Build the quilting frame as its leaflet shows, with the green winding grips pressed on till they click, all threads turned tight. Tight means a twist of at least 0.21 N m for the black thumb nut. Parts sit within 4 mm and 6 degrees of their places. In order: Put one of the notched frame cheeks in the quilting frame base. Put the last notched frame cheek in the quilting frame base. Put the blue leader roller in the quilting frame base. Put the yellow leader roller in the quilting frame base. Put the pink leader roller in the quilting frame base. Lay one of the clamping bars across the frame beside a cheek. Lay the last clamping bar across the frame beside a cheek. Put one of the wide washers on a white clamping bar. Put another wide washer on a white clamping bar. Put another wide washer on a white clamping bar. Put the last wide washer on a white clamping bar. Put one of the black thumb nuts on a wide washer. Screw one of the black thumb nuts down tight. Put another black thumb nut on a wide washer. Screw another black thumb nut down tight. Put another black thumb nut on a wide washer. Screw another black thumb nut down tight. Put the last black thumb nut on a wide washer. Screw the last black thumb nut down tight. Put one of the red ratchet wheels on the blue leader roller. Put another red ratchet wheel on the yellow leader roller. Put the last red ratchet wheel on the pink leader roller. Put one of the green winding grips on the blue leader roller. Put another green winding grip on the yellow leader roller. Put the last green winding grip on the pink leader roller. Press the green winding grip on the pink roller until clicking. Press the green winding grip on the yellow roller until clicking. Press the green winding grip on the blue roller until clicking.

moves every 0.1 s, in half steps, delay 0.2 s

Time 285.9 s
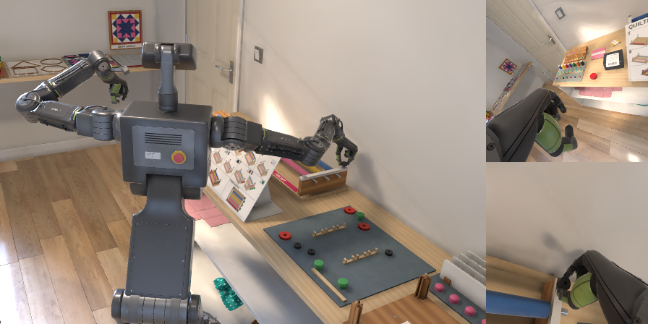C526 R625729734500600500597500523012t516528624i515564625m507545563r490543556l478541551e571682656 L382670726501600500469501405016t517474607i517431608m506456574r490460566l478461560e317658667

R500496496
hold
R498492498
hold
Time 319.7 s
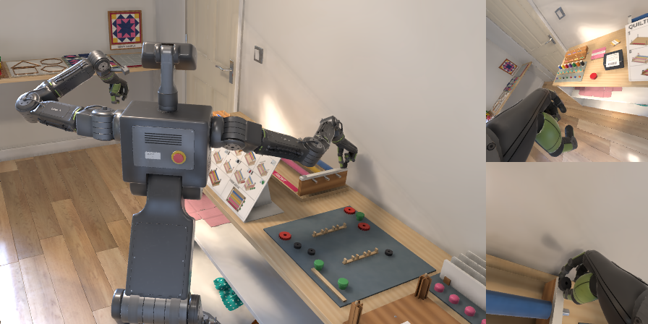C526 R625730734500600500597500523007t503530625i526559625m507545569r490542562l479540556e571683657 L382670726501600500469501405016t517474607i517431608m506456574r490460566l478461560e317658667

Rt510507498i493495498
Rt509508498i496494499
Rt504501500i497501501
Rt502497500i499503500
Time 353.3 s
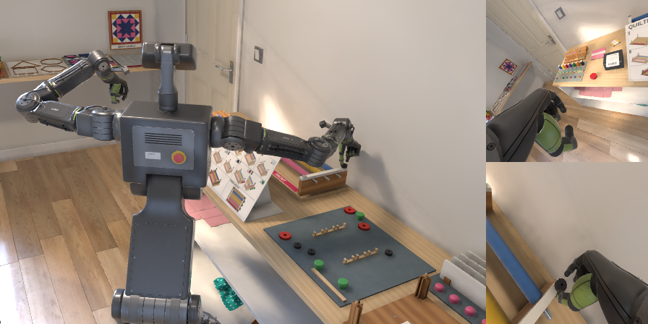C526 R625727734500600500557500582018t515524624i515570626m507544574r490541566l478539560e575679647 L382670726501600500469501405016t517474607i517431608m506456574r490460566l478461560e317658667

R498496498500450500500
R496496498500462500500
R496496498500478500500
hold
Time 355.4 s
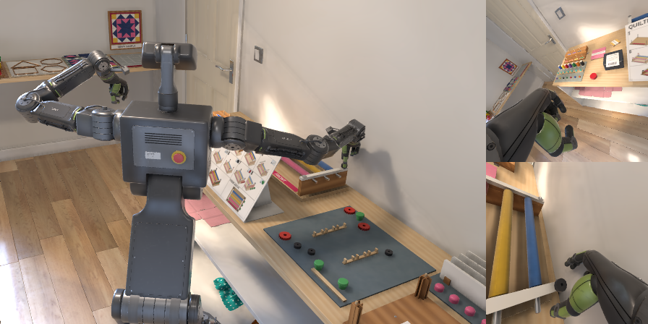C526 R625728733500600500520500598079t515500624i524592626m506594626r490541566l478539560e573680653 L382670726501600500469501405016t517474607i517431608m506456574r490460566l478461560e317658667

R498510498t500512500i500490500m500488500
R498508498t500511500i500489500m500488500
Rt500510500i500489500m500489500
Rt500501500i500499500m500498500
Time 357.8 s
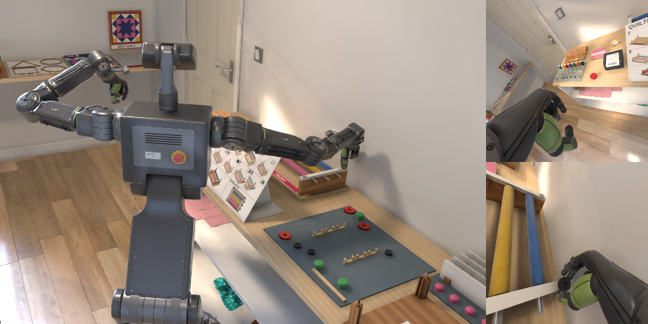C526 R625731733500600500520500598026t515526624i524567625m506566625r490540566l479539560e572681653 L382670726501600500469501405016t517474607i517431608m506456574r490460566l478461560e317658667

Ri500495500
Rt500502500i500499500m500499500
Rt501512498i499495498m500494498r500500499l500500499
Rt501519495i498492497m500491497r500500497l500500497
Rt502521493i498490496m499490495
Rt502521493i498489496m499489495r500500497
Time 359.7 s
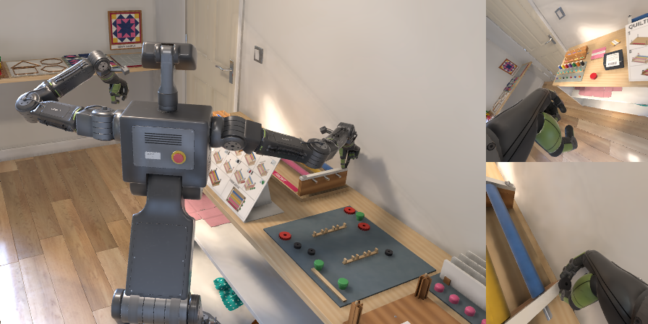C526 R625731734500600500558501582018t511528624i524559625m508564625r490543556l478542551e574680648 L382670726501600500470501405016t517474607i517431608m506456574r490460566l478461560e317658667

R502496496500538498500e500496506
R502496496500538500500t510529488m497483492
R502496496500538500500
R502496496500538500500
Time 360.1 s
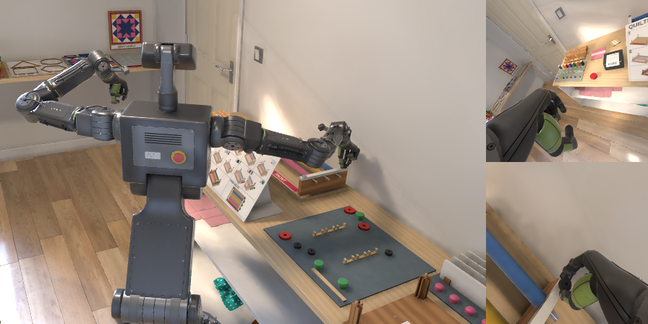C526 R625731734500600500578500563018t511528624i524559625m507564625r490543556l478542551e574680648 L382670726501600500469501405016t517474607i517431608m506456574r490460566l478461560e317658667

R500496496500538498500
R500496498500538498500m501486494
R502494496500538500500
R502494496500534500500t511529489
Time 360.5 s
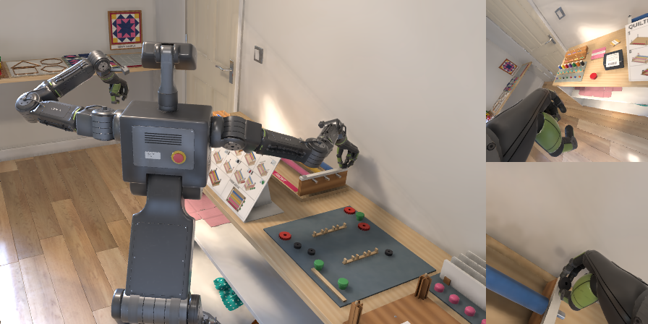C526 R625731734500600500592500540017t511529623i524559625m505562625r490543556l478542551e572682652 L382670726501600500469501405016t517474607i517431608m506456574r490460566l478461560e317658667

R502496496498524500500t513529489m499484493
R500494496498518500500
R500496496500514500500
R500496496500514500500
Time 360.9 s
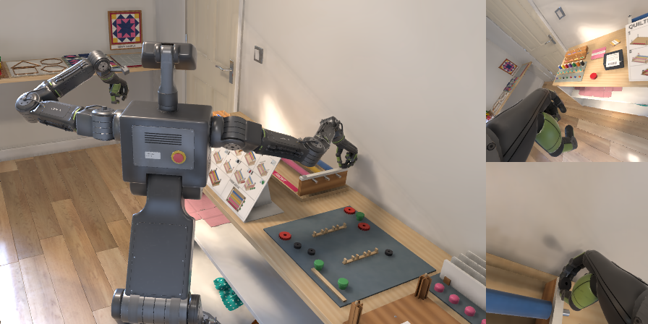C526 R625731734500600500598500522017t511529623i524559625m505562625r490543556l478542551e570683657 L382670727501600500469501405016t517474607i517431608m506456574r490460566l478461560e317658667

R500494496500514500500t514530488m501485493
R500496496500514500500
R500496496500514500500
R500494496500514500500
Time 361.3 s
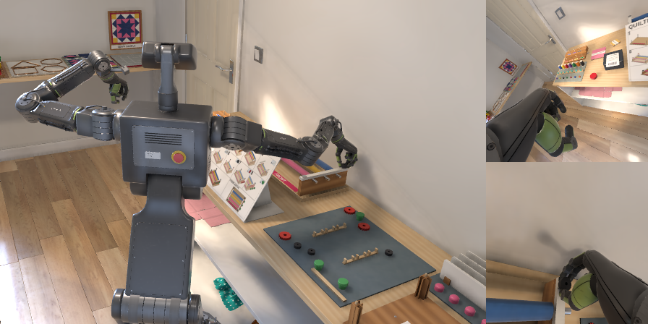C526 R625731734500600500599500513017t511528624i524559625m505562625r490543556l478542551e569684659 L382670726501600500469501405016t517474607i517431608m506456574r490460566l478461560e317658667

R500496496498514500500
R500496496498514500500
R500494496500514500500t515530488
R500496496500514500500
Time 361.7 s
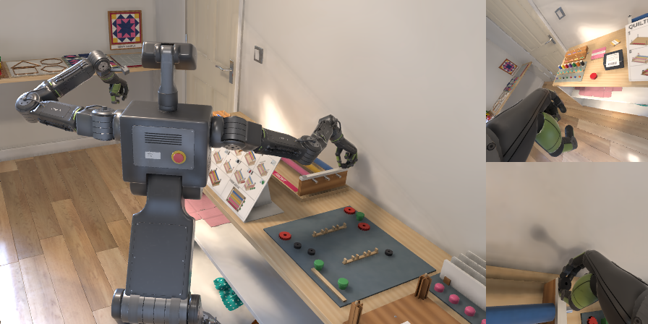C526 R625731734500600499600500504017t511528623i525559625m506562625r490543556l478542551e568684662 L382670726501600500469501405016t517474607i517431608m506456574r490460566l478461560e317658667

R500496496500514500500
R500494496500516500500
R500496496500516500500
R500496496500514500500t515531487i496488495m499484492
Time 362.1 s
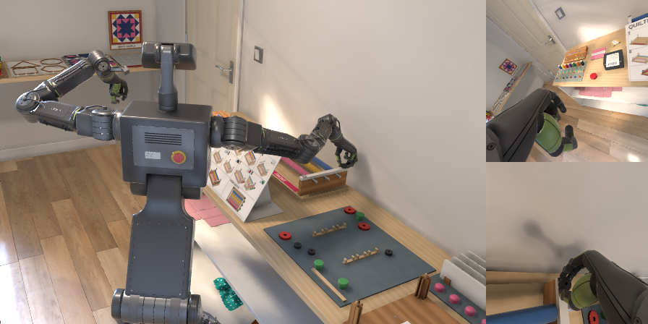C526 R625731734500600500600500496017t512528624i525559625m506562625r490543556l478542551e567684664 L382670726501600500469501405016t517474607i517431608m506456574r490460566l478461560e317658667

R500496496500514500500
R498498496500498500500
hold
hold
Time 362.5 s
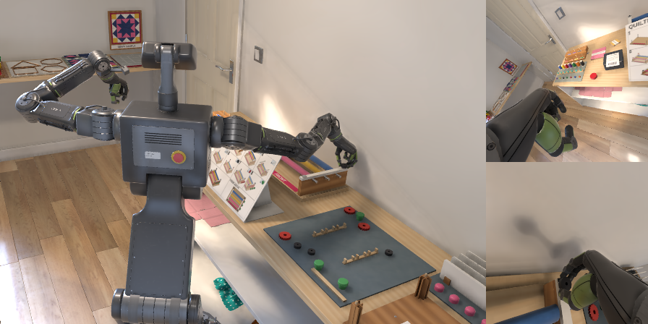C526 R625731734500600500599500488017t513528624i524559625m504562625r490543556l478542551e566684667 L382670727501600500469501405016t517474607i517431608m506456574r490460566l478461560e317658667

hold
R500496498
R500496498500506500500
R500496496500516500500
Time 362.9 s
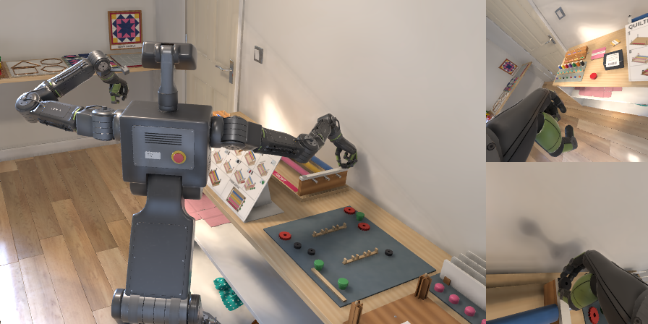C526 R625731734500600500600500492018t514528624i523560625m504562625r490543556l478542551e566684666 L382670726501600500469501405016t517474607i517431608m506456574r490460566l478461560e317658667

R500496496500526500500
R500496496498530500500
R498496494498526500500t504526489i498486495m501482491
R492494496500516502500t491513495m501486494
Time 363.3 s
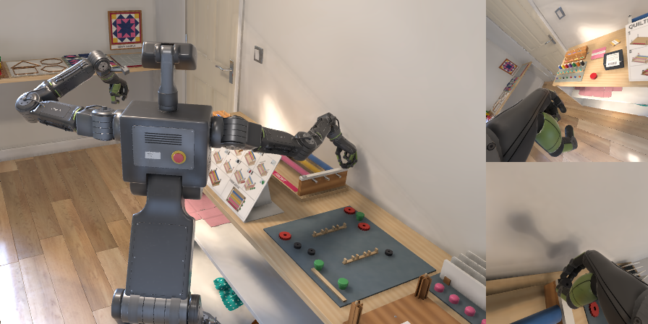C526 R626731734501600500597499477000t528545618i522555623m504560624r490543556l478542551e563683671 L382670727500600500470500405016t517474607i517431608m506456574r490460566l478461560e317658667

Rm501490496
Rt491510497i499489496m500490496
Rt492511496i499488496m500489495
R496496498500500500500i498487495m499488494
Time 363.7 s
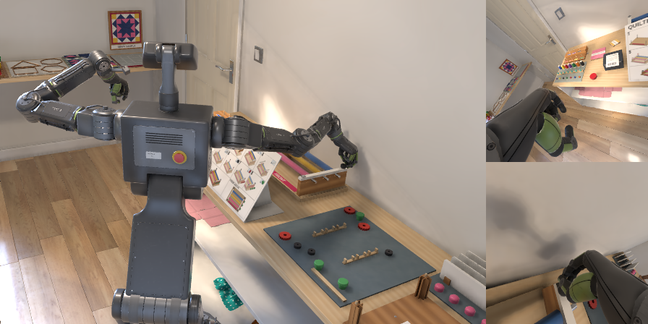C526 R627731733500600499595499470000t527549618i522555624m506555624r490543556l478542551e562682674 L382670726500600501469501405016t517474607i517431608m506456574r490460566l478461560e317658666

Rt492512495i497485495m499487494
Rt492513494i497485494
Ri498484494m500489495
Rt495513494m500490495
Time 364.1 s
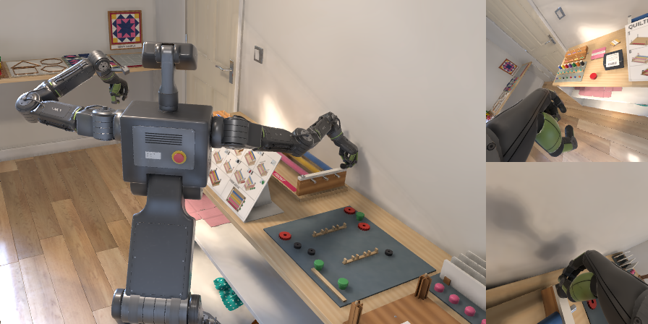C526 R627731733501600499595499470000t526549619i522555625m505552623r490543556l478542551e562682674 L382670726501600500469501405016t517474607i517431608m506456574r490460566l478461560e317658667

Rt493504498i499491496m500498498r500499502l500499501
Rt490486503i500506499m499510501r500498506l501499503
Rt489474504i500515500m500520502l501497506
Rt490472505i501516501m501521503r500499508l501498507
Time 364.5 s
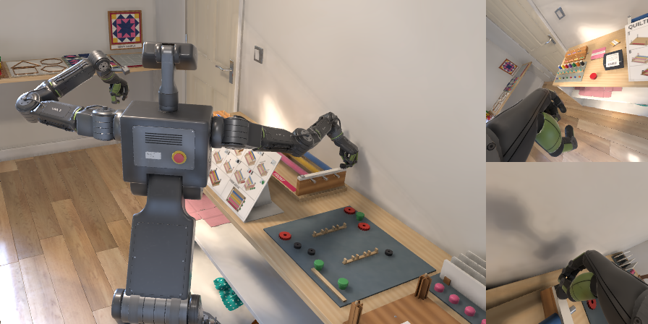C526 R627731732501600499595499469000t525548619i524557625m507552623r490542558l478541552e562682674 L382670726500600500469501405016t517474607i517431608m506456574r490460566l478461560e317658667

Rt490469506i500512501m499513502
Rt490467505i499505500r500499503
Rt489466505i499501500m499501500r500500501l500500501
Rt489464504
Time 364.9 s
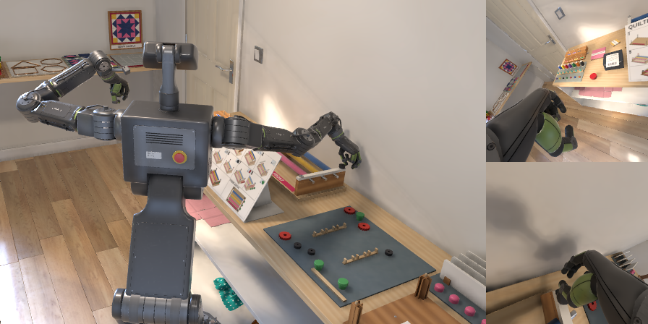C526 R629730732502600500595498469018t520539620i524572626m506572626r490540565l479539559e562681674 L382670726500600500469501405016t517474607i517431608m506456574r490460566l478461560e317658666

Rt489465504i500499500
Rt490465503
Rt490466502
Rt491466501
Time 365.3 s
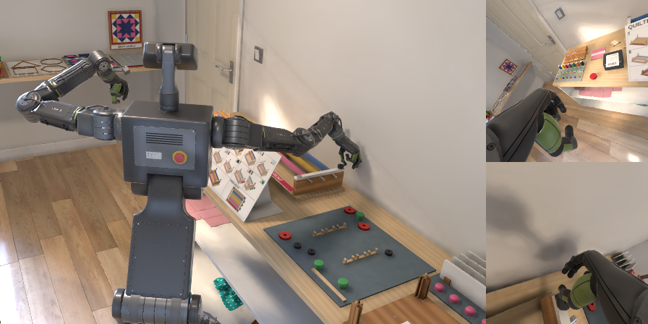C526 R629730732502600500595498469025t516532622i524572626m506572625r490540566l479539559e562681674 L382670726500600500469501405016t517474607i517431608m506456574r490460566l478461560e317658666

Rt492465500
Rt493465500
Rt494465500
R486502503500488502500t495465499
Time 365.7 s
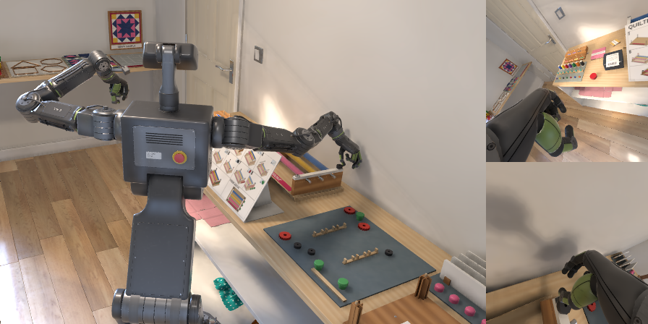C526 R629730732502600499595498469029t513528623i524572626m506572625r490540566l479539559e562681674 L382670726500600500469501405016t517474607i517431608m506456574r490460566l478461560e317658666

R494498502500478500500
R502494492500466500500t497488498
R500498494500452502500t504517502
R496500496500444502500t506526502
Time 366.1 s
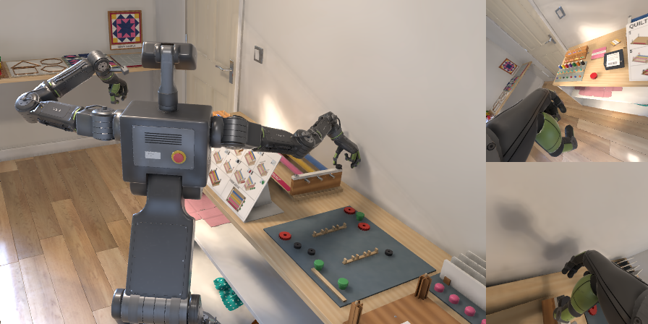C526 R628730733502600500599498484063t509494623i524572626m506572625r490540566l479539559e565683668 L381670727501600500470501405016t517474607i517431608m506456574r490460566l478461560e317658666

R496500498500444500500t504530501
R500500496498444500500t501531499
R502502494498442500500t497532497
R506502492500442500500t494532496
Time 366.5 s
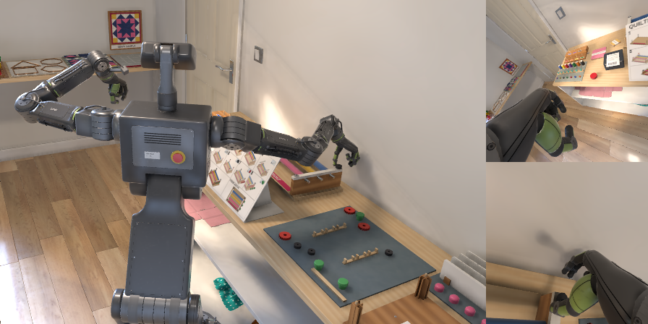C526 R625730734501600500597499525052t521505625i524572626m506572625r490540566l479539559e570684656 L381670726501600500470501405016t517474607i517431608m506456574r490460566l478461560e317658666

R510502490500442500500t491532495
R514502489498442498500t489530494
R514502489498442498500t488527494
R514502489498442500500t486520495
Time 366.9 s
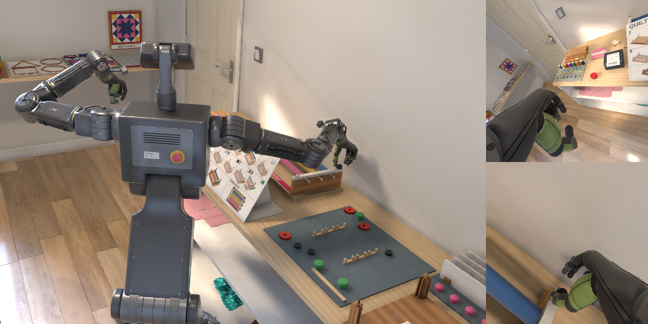C526 R623730734500600500578500563034t528523624i524572626m506572625r490540566l479539559e574681648 L381670726501600500470501405016t517474607i517431608m506456574r490460566l478461560e317658667

R515500487500442498500t484515496
R514500489500442498500t481511497
R516500489500446498500t479507498
R516498491500456498500t476502499
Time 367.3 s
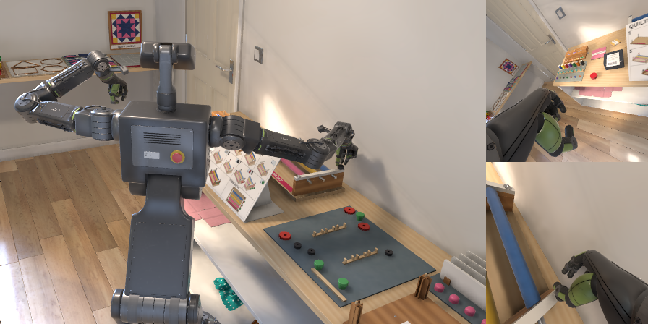C526 R622730734499600500545500589021t529536621i524572626m506572625r490540566l479539559e574681647 L381670726501600500469501405016t517474607i517431608m506456574r490460566l478461560e317658667

R514498491500466498500t475497499
R514498491500480498500t473493500
R516498489498492498500t472490500
R517498487498498498500t472488500
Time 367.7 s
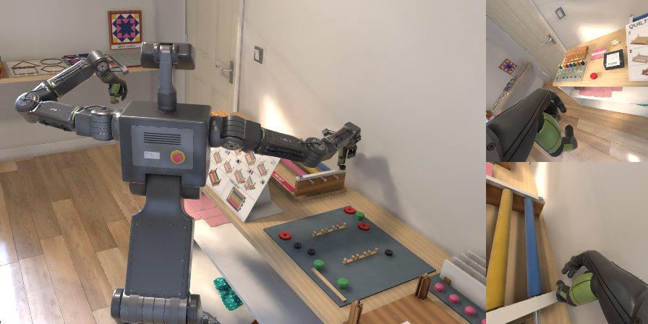C526 R622730735499600501522500598019t523538621i524572626m506572625r490540566l479539559e573682652 L381670727501600500469501405016t517474607i517431608m506456574r490460566l478461560e317658667

Rt473485499
Rt479484499
Rt492494501i500495500m500496500
Rt504498503i500493500m500495500
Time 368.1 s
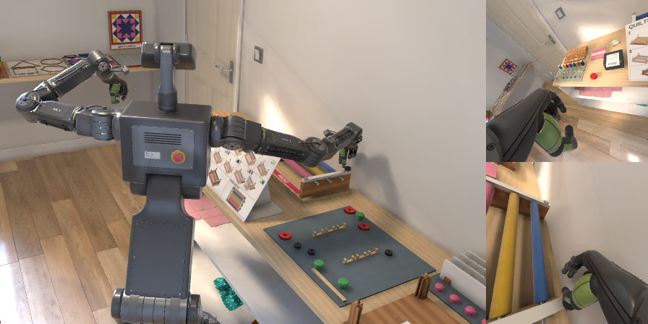C526 R623731734500600500521500598026t507531622i524572626m506572625r490540566l479539559e573681652 L382670727501600500469501405016t517474607i517431608m506456574r490460566l478461560e317658667

Rt507500503m500495500
Rt507501502i500493500m500495500
Rt504503501i500493500m500495500
Rt502505500i500493500m500495500
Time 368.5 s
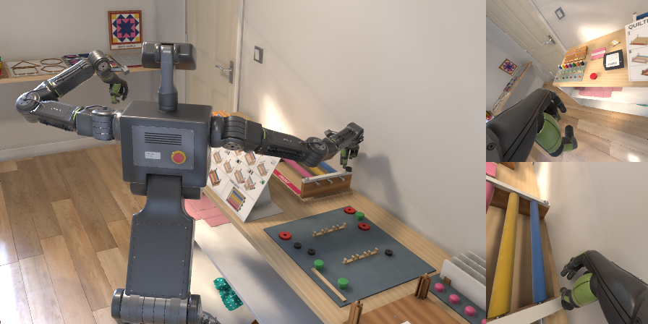C526 R624730733500600500521500598019t513531625i524564626m506566625r490540566l479539559e573681652 L382670726501600501469501405016t517474607i517431608m506456574r490460566l478461560e317658667

Rt501506500i500493500m500495500
Rt501506500i500493500m500495500
Rt500505500i500493500m500495500
Rt500506500m500495500
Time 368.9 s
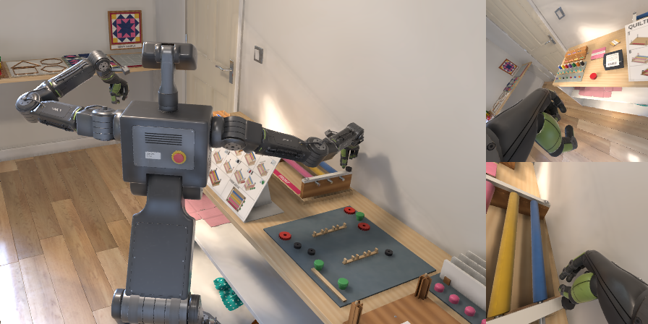C526 R624731733500600499521500598006t515537625i524556626m506560626r490540566l479539559e573681652 L382670727501600500469501405016t517474607i517431608m506456574r490460566l478461560e317658667

Ri500496499m500495500
Ri500498499m500495500
Rt500503499i499498499m500499499
Rt501510496i498495498m500496498r500500499l500500499
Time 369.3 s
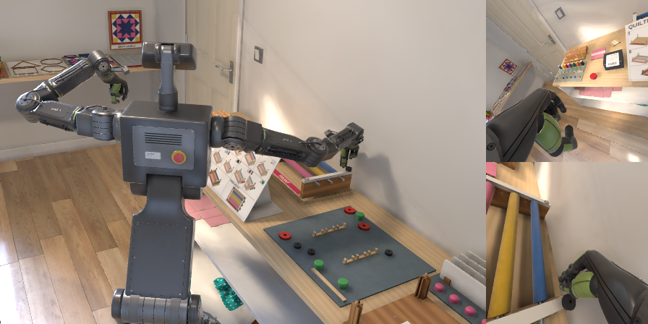C526 R624731733500600500521500598000t515542625i524551626m506554626r490540566l479539559e573681652 L382670726501600500469501405016t517474607i517431608m506456574r490460566l478461560e317658667

Rt502516493i498492496m500494496r500500497l501500497
Rt501508497i499495498m500497499
Rt501503499i499497499m500499500r500500497l501501497
Rm499500500r500500497l500500498
R500498496i499497499l500501498
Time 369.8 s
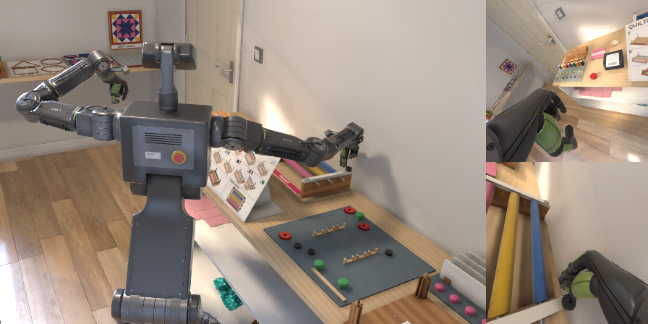C526 R624731733500600500521500598000t515544624i524551626m507553625r490540563l479539556e573681652 L382670726501600500469501405016t517474607i517431608m506456574r490460566l478461560e317658667

Rm500499499r500501498
hold
hold
R498476498
R496456498500498500500
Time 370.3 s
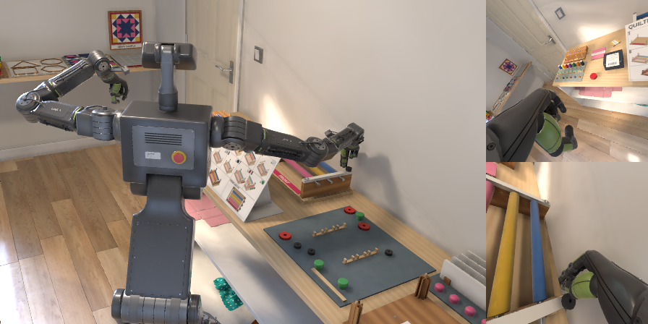C526 R624731733500600500521500598000t515544624i524551626m506553625r490541560l479540554e573681652 L382670726501600500469501405016t517474607i517431608m506456574r490460566l478461560e317658667

R490446494500488500500
R478452487500474500500
R455464474500456500500
R427480461500438500500e516486451
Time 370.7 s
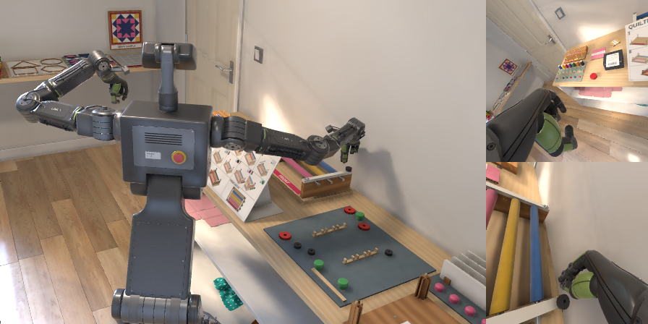C526 R623723732500600499515500599000t515544624i524551626m506553625r490541560l479540554e574678651 L382670726501600500469501405016t517474607i517431608m506456574r490460566l478461560e317658667

R412488453500430502500
R406490450500428502500
R406486451500426502500
R408482455500426502500
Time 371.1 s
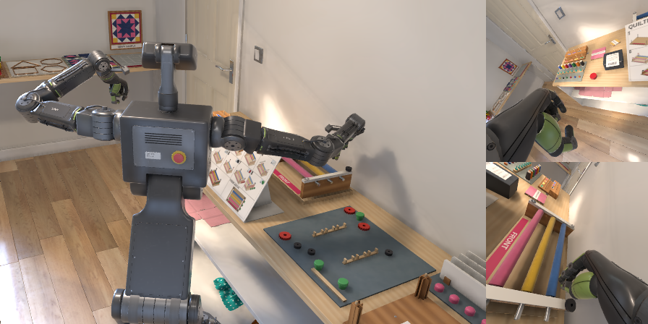C526 R611719726501600500476501597000t515544624i524551626m506553625r490541560l479540554e577675642 L382670726501600500469501405016t517474607i517431608m506456574r490460566l478461560e317658667

R415478459500428502500
R427478463498434502500
R445482474498448502500t500503499
R463490483500464502500i499498499
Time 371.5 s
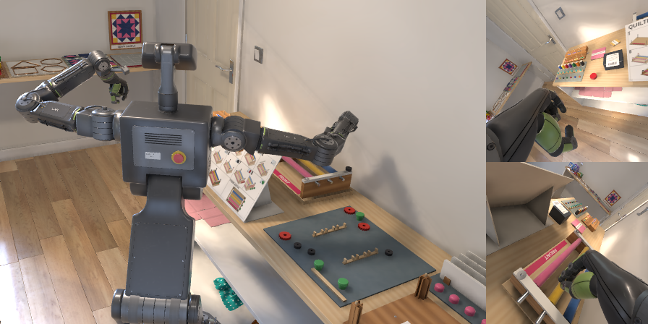C526 R590715716501600500425501566000t515544624i524551626m506553625r490541560l479540554e578671636 L382670726501600500469501405016t517474607i517431608m506456574r490460566l478461560e317658667

R480496491500482502500
R492498496500494502500
hold
hold
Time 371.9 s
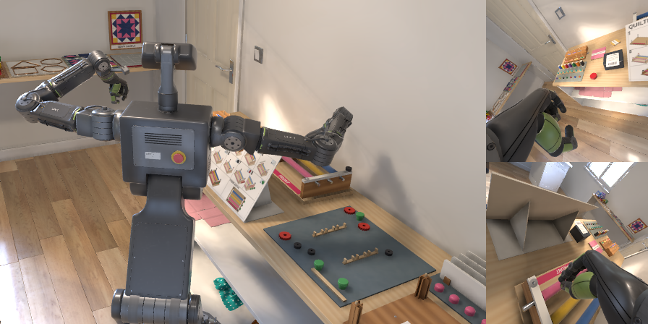C526 R583714713501600500412501548000t514544624i524551625m506553625r490541560l479540554e578673637 L382670726501600500469501405016t517474607i517431608m506456574r490460566l478461560e317658667

Rt501502499i500499500
Rt500490502i502513503m499494495r500500501
Rt499472503i498533503m498487477r500500502l500500501
Rt498461502i495543500m499489461r499500503l500500502
Rt501457498i491540496m501496458r499501503l500499504
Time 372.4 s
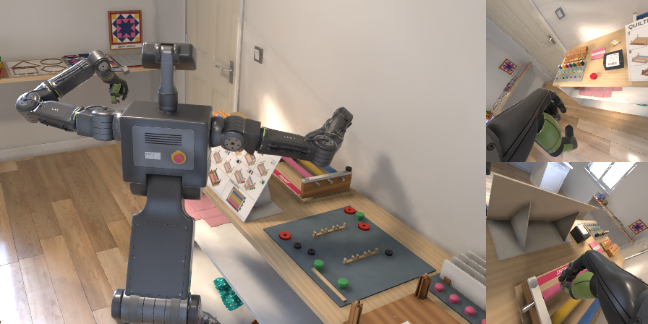C526 R583714713500600500412500548000t515539625i525558627m506550622r490541561l479540554e578673637 L382670726501600500469501405016t517474607i517431608m506456574r490460566l478461560e317658667

Rt501470497i493525495m501501475r500500502l500499504
Rt501481496i495512496r500500502
Rm500502496
Rt500496499r500499501
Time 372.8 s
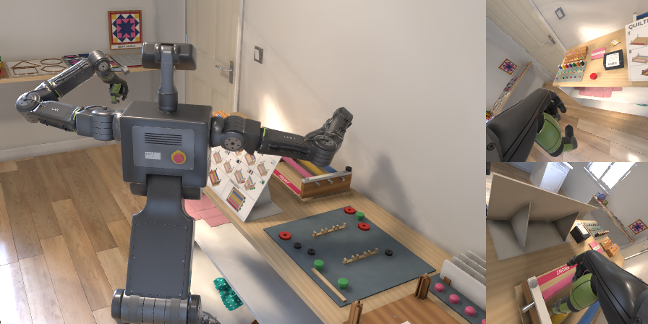C526 R583714713500600500412500548064t515494625i517604625m506542577r490541564l479539559e578673637 L382670726501600500469501405016t517474607i517431608m506456574r490460566l478461560e317658667

Ri500503499r500499501 B500500497
B500500490
Rr500500501 B500500479
B500499468
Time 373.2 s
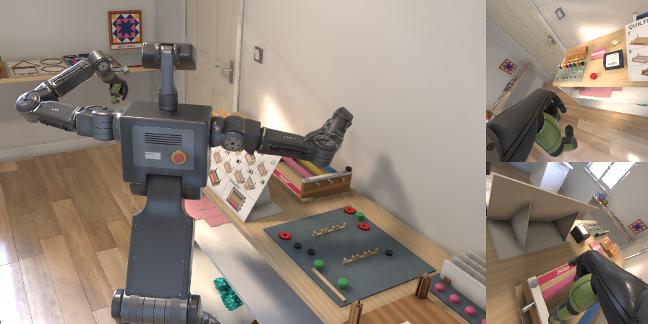C526 R584714712500600500412500548070t515488623i515603625m506544574r490540565l478539559e578673635 L382670727501600500469501405016t517474607i517431608m506456574r490460566l478461560e318658668

B500499457
B500500448
B500500439
B500499433
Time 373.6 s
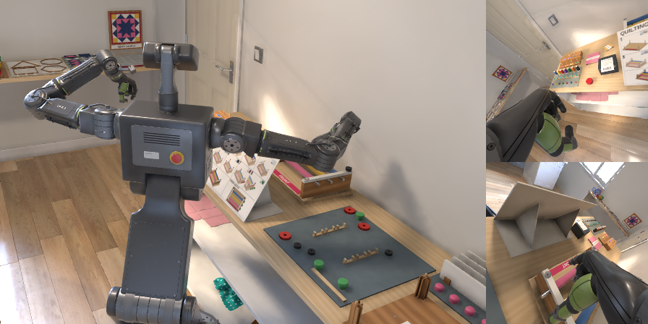C526 R593714697500600500418500557071t515488623i515604624m506544574r490540566l478539559e578673619 L394670733501600500459501409016t517474607i517431608m506456574r490460566l478461560e324658684

B500499428
B500500424
B500500421
B500499421
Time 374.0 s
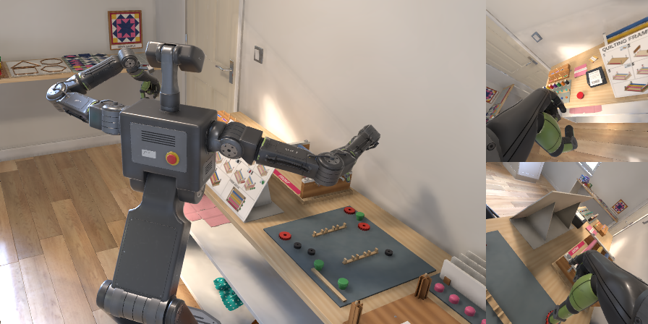C526 R605714665500600500432500573071t515488623i515604624m506544574r490540566l478539559e575673590 L418670741501600500441501419016t517474607i517431608m506456574r490460566l478461560e340658708

B500499424
B499499428
B499500432
R496496498 B500500439
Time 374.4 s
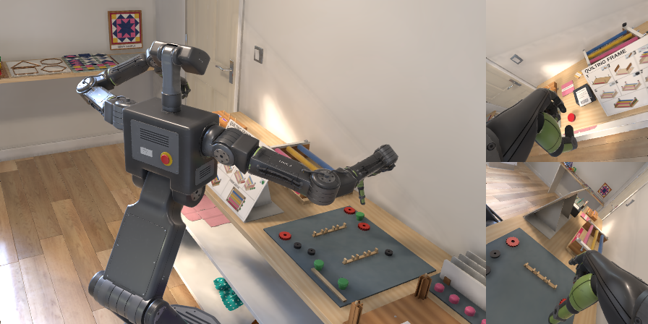C526 R610714626500600500451500587071t515488623i515604624m506544574r490540566l478539559e564673561 L446670744501600500424500435016t517474607i517431608m506456574r490460566l478461560e363658730

B500500447
B500499456
B500500467
B500500478
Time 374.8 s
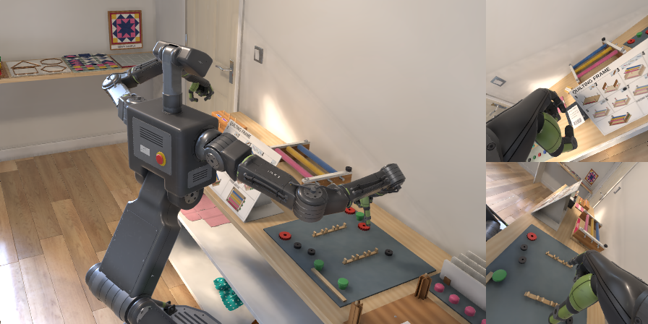C526 R608714596500600500467500594071t515488623i515604624m506544574r490540566l478539559e552673542 L468670742501600500414501450016t517474607i517431608m506456574r490460566l478461560e382658742

B500500489
hold
hold
hold
